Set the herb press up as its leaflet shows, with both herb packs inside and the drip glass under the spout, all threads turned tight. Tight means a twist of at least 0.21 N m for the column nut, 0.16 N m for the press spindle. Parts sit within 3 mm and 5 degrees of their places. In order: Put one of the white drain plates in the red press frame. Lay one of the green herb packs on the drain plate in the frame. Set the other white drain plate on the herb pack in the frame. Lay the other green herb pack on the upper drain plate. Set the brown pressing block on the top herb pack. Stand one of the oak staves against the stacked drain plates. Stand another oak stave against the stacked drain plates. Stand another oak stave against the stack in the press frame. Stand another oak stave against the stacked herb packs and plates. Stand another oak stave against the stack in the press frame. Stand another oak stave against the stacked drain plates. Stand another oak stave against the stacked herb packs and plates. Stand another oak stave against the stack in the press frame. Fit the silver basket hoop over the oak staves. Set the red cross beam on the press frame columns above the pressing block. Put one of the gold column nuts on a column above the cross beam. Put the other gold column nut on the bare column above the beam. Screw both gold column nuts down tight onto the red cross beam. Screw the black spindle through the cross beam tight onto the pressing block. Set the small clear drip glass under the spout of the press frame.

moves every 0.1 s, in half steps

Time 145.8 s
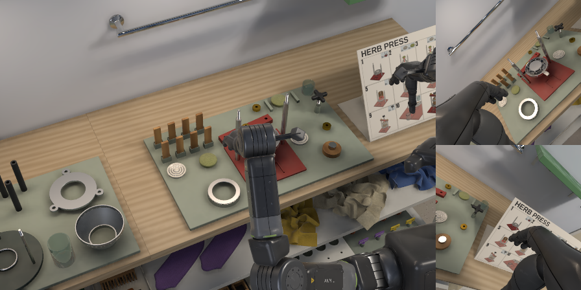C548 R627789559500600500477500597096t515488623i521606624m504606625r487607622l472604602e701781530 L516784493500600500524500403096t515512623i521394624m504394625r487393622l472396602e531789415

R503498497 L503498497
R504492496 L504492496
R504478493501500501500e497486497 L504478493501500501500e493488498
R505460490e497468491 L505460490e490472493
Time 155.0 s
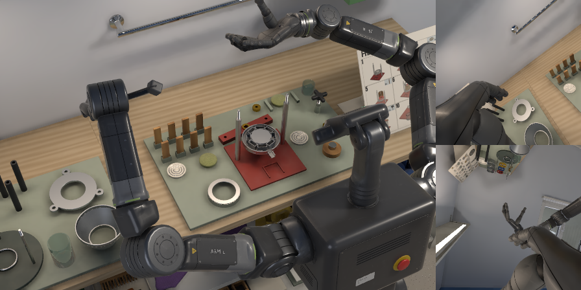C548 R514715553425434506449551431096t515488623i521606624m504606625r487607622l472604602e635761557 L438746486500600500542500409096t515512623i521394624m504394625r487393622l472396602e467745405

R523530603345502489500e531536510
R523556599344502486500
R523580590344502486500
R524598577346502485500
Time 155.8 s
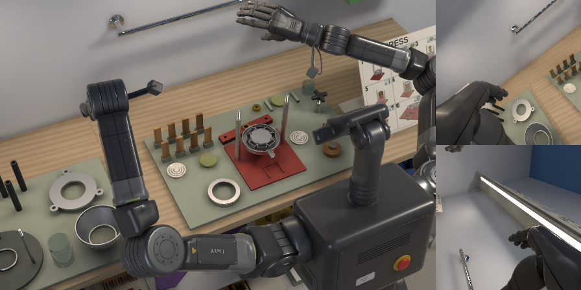C548 R523752584427546550439423482096t515488623i521606624m504606625r487607622l472604602e647773559 L438746486500600500542500409096t515512623i521394624m504394625r487393622l472396602e467745405

R533568504422526473500e503492497
R535550496442526469500e496488498
R537540491455524469500e495486498
R543534489460524467500e492486499
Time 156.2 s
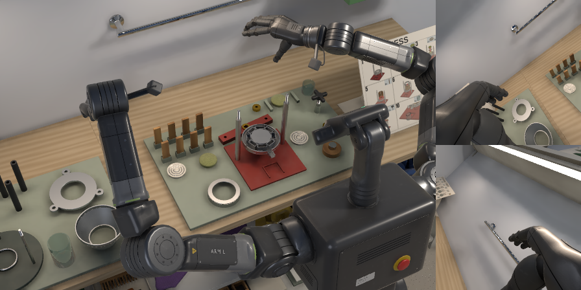C548 R530766584446578533426438526096t515488623i521606624m504606625r487607622l472604602e647772559 L438747486500600500542500409096t515512623i521394624m504394625r487393622l472396602e467745405

R548528487466522469500e495486498
R553528489470522469500e496490498
R561524492474522471500e503492497
R565522497476520471500e505496498
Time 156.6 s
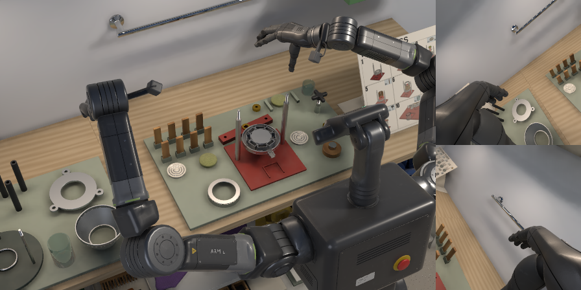C548 R540772581468592521422462549096t515488623i521606624m504606625r487607622l472604602e647770558 L438746486500600500542500409096t515512623i521394624m504394625r487393622l472396602e467745405

R566520499477520474500e505498498
R565516501480518476500e507502499
R563512502484516477500e507502499
R561512501485514480500e507502499
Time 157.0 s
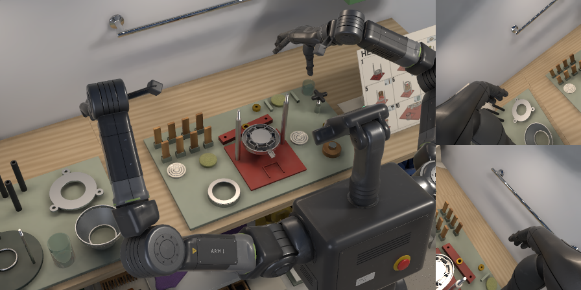C548 R553776581485598510424482562096t515488623i521606624m504606625r487607622l472604602e648770558 L438746486500600500542500409096t515512623i521394624m504394625r487393622l472396602e467745405

R555510501486514483500e512500497
R548506500487512485500e510502498
R542504499491508487500e505498498
R533504500493506490500e504504500
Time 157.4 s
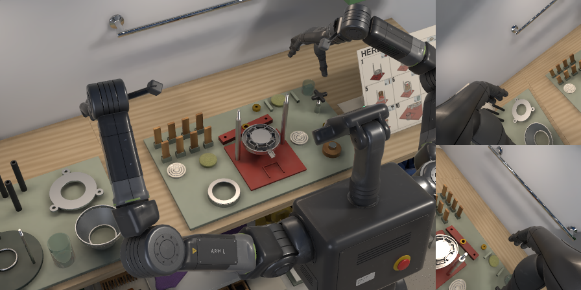C548 R562778581495600503428494569096t515488623i521606624m504606625r487607622l472604602e650771557 L438746486500600500541500409096t515512623i521394624m504394625r487393622l472396602e467745405

R523502497494504493500
R514500498
R509498500499502497500
hold
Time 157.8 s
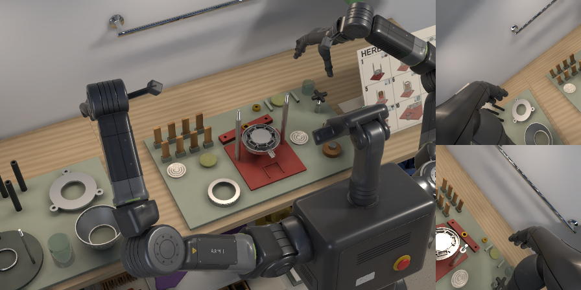C548 R566779581500600500429500571096t515488623i521606624m504606625r487607622l472604602e651771557 L438746486500600500542500409096t515512623i521394624m504394625r487393622l472396602e467745405

R503498499
hold
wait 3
R505496498
hold
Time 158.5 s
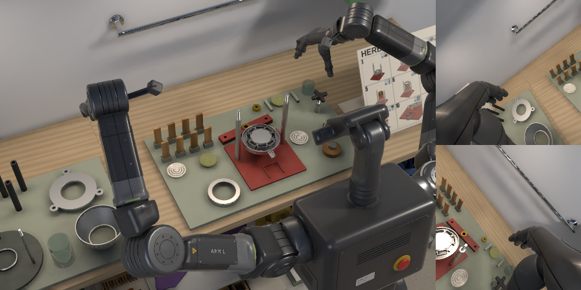C548 R566778581500600500430500571096t515488623i521606624m504606625r487607622l472604602e651771557 L438746486500600500542500409096t515512623i521394624m504394625r487393622l472396602e467745405

hold
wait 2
L502498496
L496502489501498498500
L491508481501496498500
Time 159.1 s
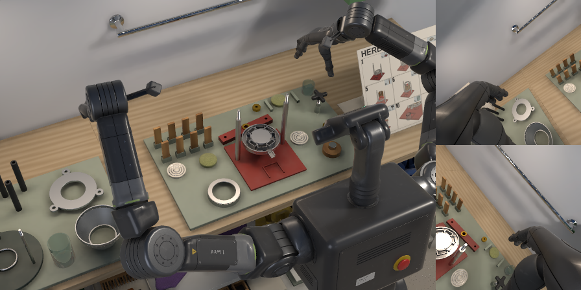C548 R566778581500600500430500571096t515488623i521606624m504606625r487607622l472604602e651771557 L438747485501600500542500409096t515512623i521394624m504394625r487393622l472396602e467745405

L484512473502492496500
L481518465503490497500e494524475
L476524461504490495500e494530469
L473530457502490495500e492538470
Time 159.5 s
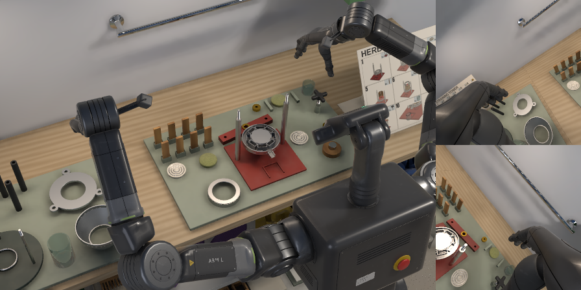C548 R566778581500600500430500571096t515488623i521606624m504606625r487607622l472604602e651770557 L433751478504600503548501412096t515512623i521394624m504394625r487393622l472396602e466750400

L473538457501490492500e488546473
L473546459502490490500e486554474
L475554464502490490500e485560475
L478558472502492490500e482564481
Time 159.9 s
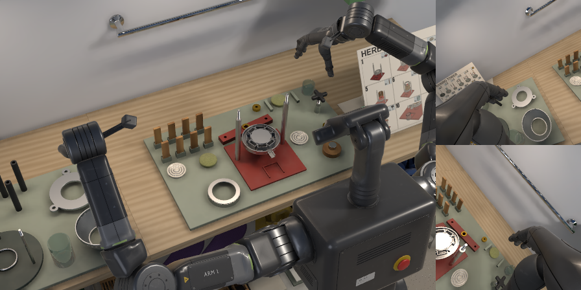C548 R566778581500600500430500571096t515488623i521606624m504606625r487607622l472604602e651770557 L428761471510599505554499416096t515512623i521394624m504394625r487393622l472396602e463761395

L483564484502494490500e482568487
L489566495503498488500
L496566509501500489500
L502562525500504491500e473570521
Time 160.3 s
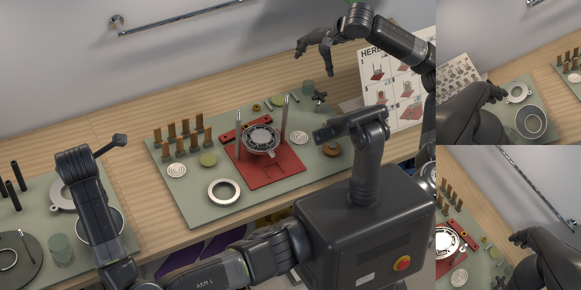C548 R566778581500600500430500571096t515488623i521606624m504606625r487607622l472604602e651771557 L425774471517598507555496416096t515512623i521394624m504394625r487393622l472396602e458775394

L511558538500506496500e470568532
L521550551499510497500e469562543
L528540563498512499500
L537532574497514501500
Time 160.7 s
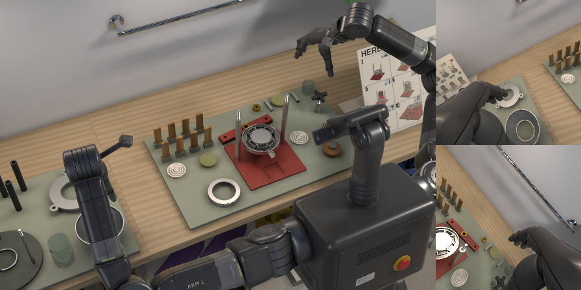C548 R566778581500600500430500571096t515488623i521606624m504606625r487607622l472604602e651770557 L429784481520598505549495413096t515512623i521394624m504394625r487393622l472396602e453786402

L546520587498514504500
L556510598500514504500e474524587
L566502607498512504500e484482570
L578494614498510504500e488468576
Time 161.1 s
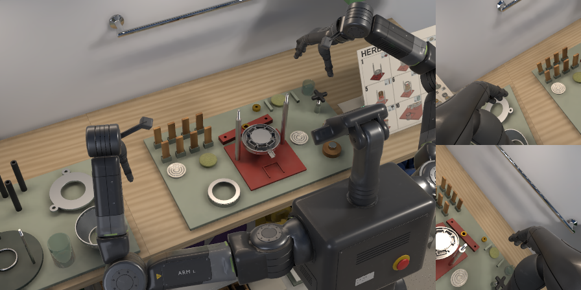C548 R566778581500600500430500571096t515488623i521606624m504606625r487607622l472604602e651771557 L440787501518598502541495409096t515512623i521394624m504394625r487393622l472396602e447793419

L592488621498508504500e489472601
L598486617498506505500e496470610
L603482613498504505500e503462605
L604480600499500508500e511452597
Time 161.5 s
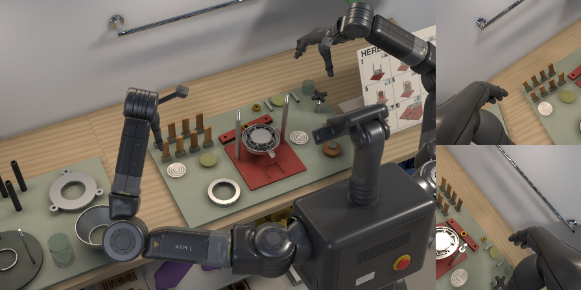C548 R566779581500600500430500571096t515488623i521606624m504606625r487607622l472604602e651770557 L458784524514599499538494408096t515512623i521394624m504394625r487393622l472396602e446786440

L598478584500498509500e517448587
L591478570499498511500e521450575
L582482557499498511500e524452568
L572484548501496512500e523454555
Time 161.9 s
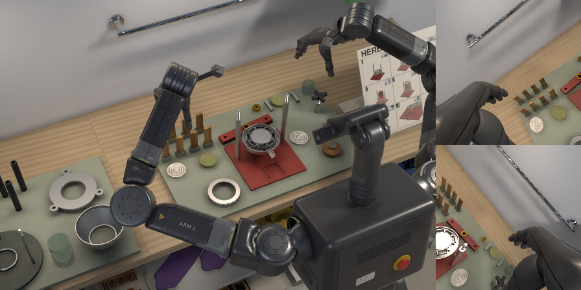C548 R566778581500600500430500571096t515488623i521606624m504606625r487607622l472604602e651771557 L475781537507600498540496408096t515512623i521394624m504394625r487393622l472396602e450776456

L560486538501496512500e521460545
L548488529502496510500e522464534
L536490518501498507500e517474525
L524492511502498505500e509484513
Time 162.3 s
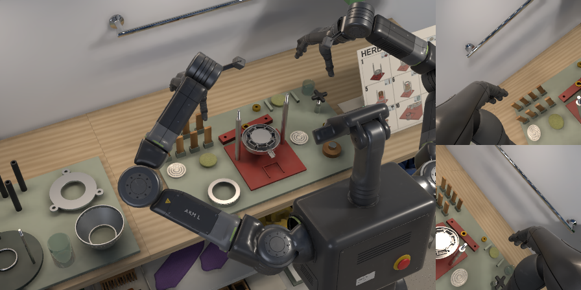C548 R566778581500600500430500571096t515488623i521606624m504606625r487607622l472604602e651770557 L483779542501600499542499409096t515512623i521394624m504394625r487393622l472396602e454769463

L512496503
L506496501
hold
hold
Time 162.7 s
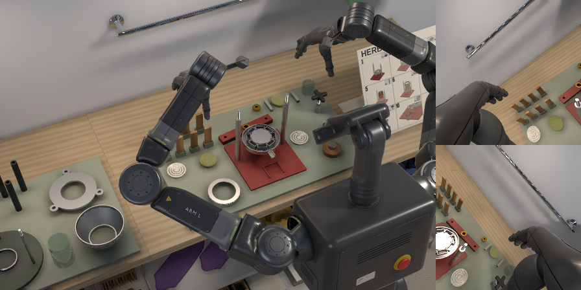C548 R566778581500600500430500571096t515488623i521606624m504606625r487607622l472604602e651770557 L484779543500600500542500409096t515512623i521394624m504394625r487393622l472396602e455768464

hold
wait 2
L500496496
L501496494
hold
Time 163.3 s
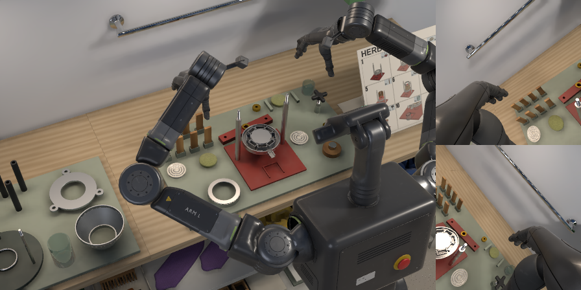C548 R566778581500600500430500571096t515488623i521606624m504606625r487607622l472604602e651770557 L484778543500600500542500409096t515512623i521394624m504394625r487393622l472396602e455768464

hold
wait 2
Li499500500m500505500r500501500
Li497500500m500529496r500518501l500505503
Li496500500m501553477r500547490l503533506
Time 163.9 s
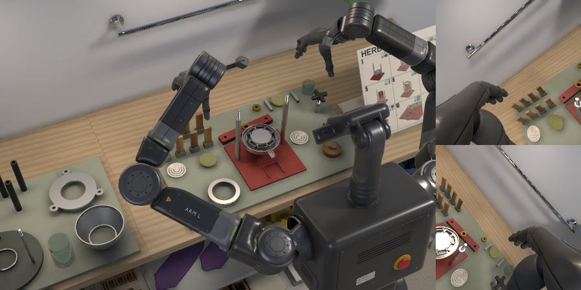C548 R566778581500600500430500571096t515488623i521606624m504606625r487607622l472604602e651770557 L484778543500600500542500409096t515512623i520394624m504404625r487398622l472397603e455768464

Li495500500m502552460r502562461l507560489
Lm502531456r503544450l507557460
Lm501511472r502518458l502529455
Ll501505470
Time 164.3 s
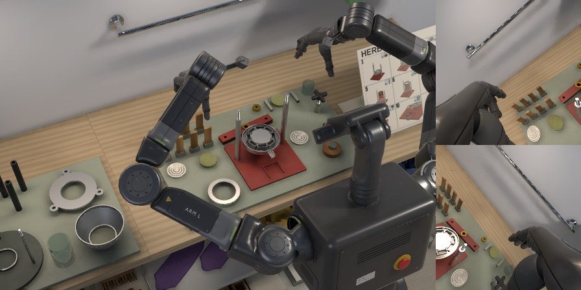C548 R566778581500600500430500571096t515488623i521606624m504606625r487607622l472604602e651770557 L484778543500600500542500409072t515512623i515395624m506456578r490460574l478463571e455768464

Lm500500496l501499489
Lr500500497l501500496
hold
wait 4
Ri499500500m500496500
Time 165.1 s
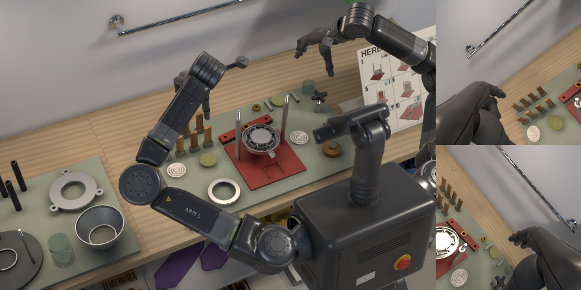C548 R566778581500600500430500571096t515488623i521606624m504606625r487607622l472604602e651770557 L484778543500600500542500409072t515512623i515395624m506456574r490460566l479461560e455768464

Ri498500500m500476497r500484501l500495502
Ri496500500m501449480r500456492l502471507
Ri495500500m502445456r502438465l506442491
Rm502466457r503453448l507442463
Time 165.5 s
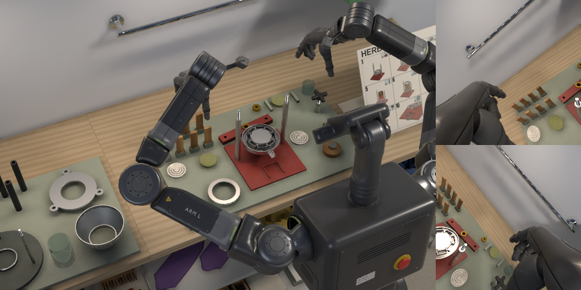C548 R566778581500600500430500571077t515488623i517606624m505555604r488560611l474571608e651770557 L484778543500600500542500409072t515512623i515395624m506456574r490460566l479461560e455768464

Rm501488474r502479458l505468455
Rm500498492l501493470
Rm500499495l500500490
Rr500500498l501500498
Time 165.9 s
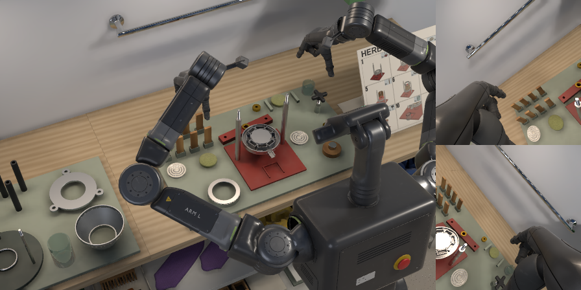C548 R566778581500600500430500571071t515488623i515604624m506544577r490539570l479539564e651770557 L484778543500600500542500409072t515512623i515395624m506456574r490460566l479461560e455768464

Rr500500498l501500498
R501502498t500503501i500497501r500501497l500501496 L501502498t500497501i500508502
R500526496t500508501i500492501 L494526499500492500500t500492502i500514502
R498558495t500511501i500488501 L484558501500482500500t500489501i500516501
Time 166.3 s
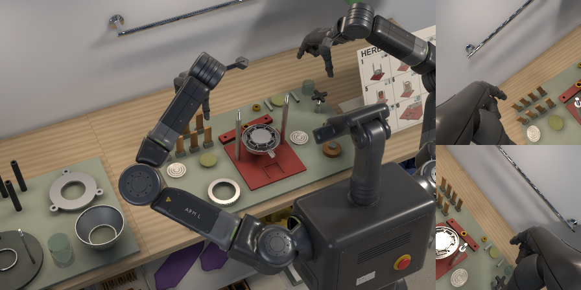C548 R566780581500600500430500571065t515491624i515600626m506543575r490540567l479539560e652771557 L484780543500600500544500410065t515509624i515402625m506456574r490460566l479461560e455768463

R494600495t500511501i500491500 L472598505500468500500t500488501i500511500
R491626496t500512500i500495499 L463626505500456500500t500490500i500503500
R490642493t500505500i500500499 L459640503500444500500t500498500i500504500e488550497
R491644491t500504500i500498500 L459642503500438500500t500484500i501520498m500500498r500499498l500499498e496546509
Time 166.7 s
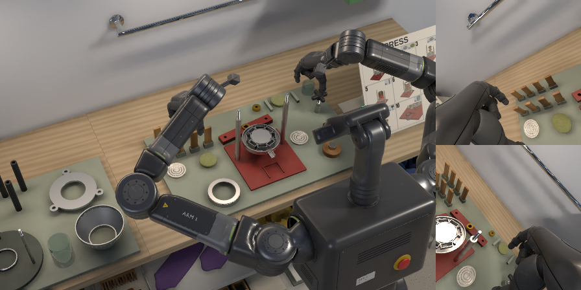C548 R565799580500600500430500571048t515504625i515590626m506543575r490540566l478539560e656783558 L478799544500600500562500422048t515497625i515412626m506456574r490460566l479461560e452778462

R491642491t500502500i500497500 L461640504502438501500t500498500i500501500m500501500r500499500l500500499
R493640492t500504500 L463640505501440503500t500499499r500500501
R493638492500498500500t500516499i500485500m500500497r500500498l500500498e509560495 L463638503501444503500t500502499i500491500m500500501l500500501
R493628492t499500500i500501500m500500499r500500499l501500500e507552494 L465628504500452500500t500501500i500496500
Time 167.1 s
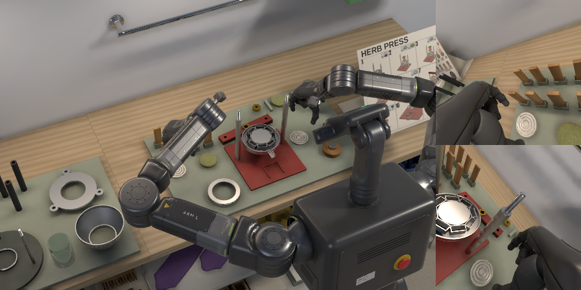C548 R563831579500600500429500571038t515510625i515584626m506543574r490540566l478539559e658795557 L470830545500600500591500458042t515493624i515415625m506457574r490460566l479461559e452789466

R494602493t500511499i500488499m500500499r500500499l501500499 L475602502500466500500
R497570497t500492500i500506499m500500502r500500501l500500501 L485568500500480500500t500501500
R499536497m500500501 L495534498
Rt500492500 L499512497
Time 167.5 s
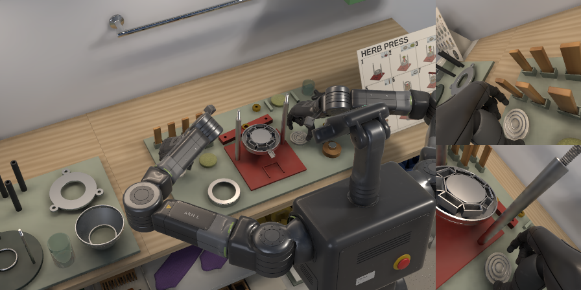C548 R562846578500600500429500570034t515513624i515581625m506543574r490540566l479539559e659802557 L466846546500600500596500473043t515493625i515413626m506456574r490460566l478461560e453796468

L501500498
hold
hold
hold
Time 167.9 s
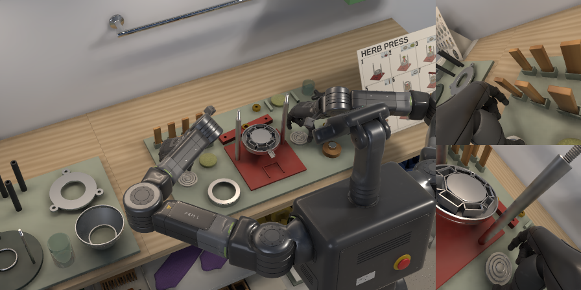C548 R562847578500600500429500570042t515507624i515586625m506543574r490540566l478539559e659802557 L466847546500600500596500473044t515493624i515413626m506456574r490460566l478461560e453796468

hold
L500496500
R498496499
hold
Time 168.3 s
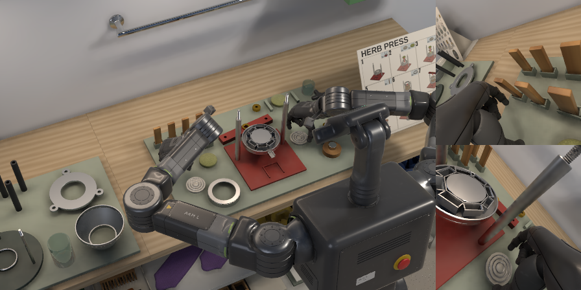C548 R561847578500600500429500570042t515507624i515586625m506543574r490540566l478539559e658802557 L466846546500600500596500473044t515493624i515413626m506456574r490460566l478461560e453796468

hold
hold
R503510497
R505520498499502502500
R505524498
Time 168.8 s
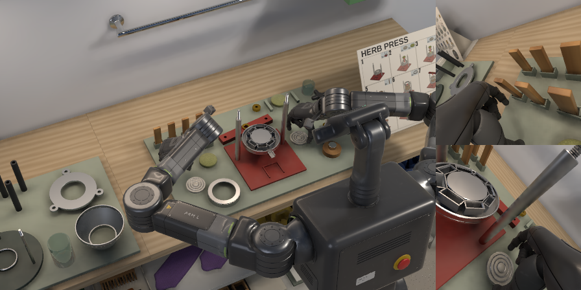C548 R562849578500600500429500571042t515507624i515586625m506543574r490540566l478539559e659803556 L466846546500600500596500473044t515493624i515413626m506456574r490460566l478461560e453796468

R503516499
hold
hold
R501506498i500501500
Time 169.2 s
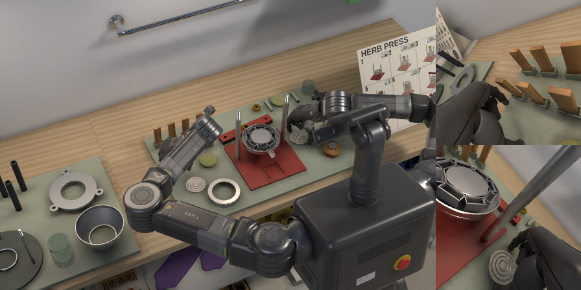C548 R562850578499600500430500571043t515507624i515586625m506543574r490540566l478539559e659804556 L466846546500600500596500473044t515493624i515413626m506456574r490460566l478461560e453796468

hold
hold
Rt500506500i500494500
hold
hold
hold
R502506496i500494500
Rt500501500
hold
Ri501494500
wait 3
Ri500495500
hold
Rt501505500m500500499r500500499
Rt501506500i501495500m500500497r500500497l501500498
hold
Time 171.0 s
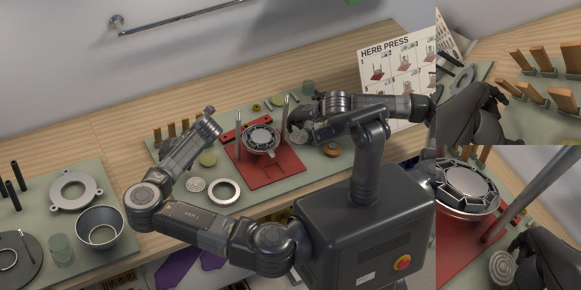C548 R562850578499600500430499571041t514507624i514582625m506543573r490540565l478539559e659804556 L466846546500600500596500473044t515493624i515413626m506456574r490460566l478461560e453796468

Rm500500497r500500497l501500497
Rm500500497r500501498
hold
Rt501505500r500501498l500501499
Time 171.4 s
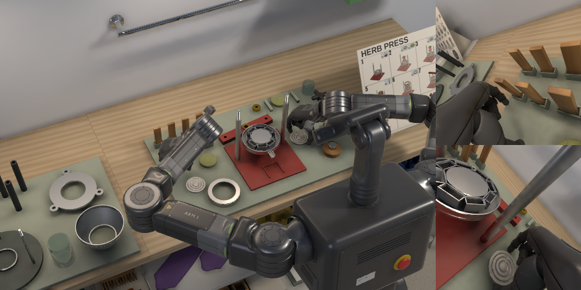C548 R562850578499600500430499571040t515508624i515582625m506543569r490541561l479540556e659804556 L466846546500600500596500473044t515493624i515413626m506456574r490460566l478461560e453796469

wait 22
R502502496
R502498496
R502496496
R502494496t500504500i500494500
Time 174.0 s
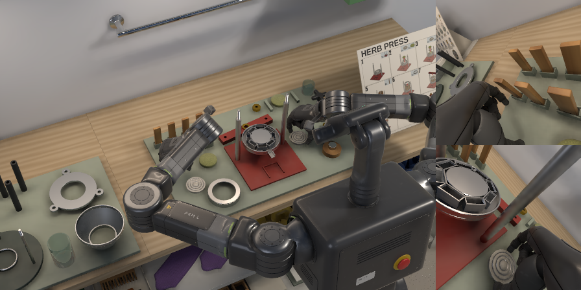C548 R562850578499600500430500571036t515511624i515580625m506543569r490541561l479540555e659804556 L466846546500600500596500473044t515493624i515413626m506456574r490460566l478461560e453796469

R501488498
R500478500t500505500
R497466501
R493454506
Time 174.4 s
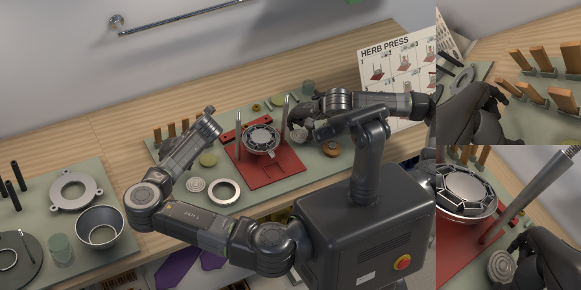C548 R562848578499600500430500571035t515511624i515579625m506543569r490541561l479540555e659803556 L466846546500600500596500473044t515493624i515413626m506456574r490460566l478461560e453796468

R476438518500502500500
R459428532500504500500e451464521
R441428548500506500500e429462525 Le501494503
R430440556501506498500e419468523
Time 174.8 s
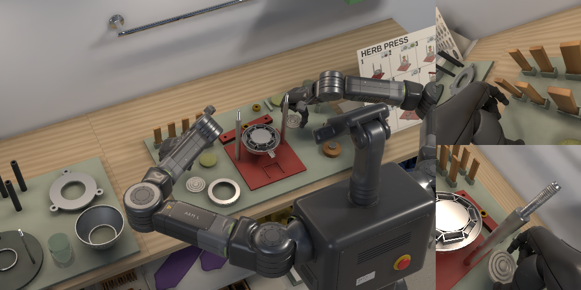C548 R555834584499600499431500573035t515511624i515579625m506543569r490541561l479540555e650797560 L466847546500600500596500473044t515493624i515413626m506456574r490460566l478461560e453796469

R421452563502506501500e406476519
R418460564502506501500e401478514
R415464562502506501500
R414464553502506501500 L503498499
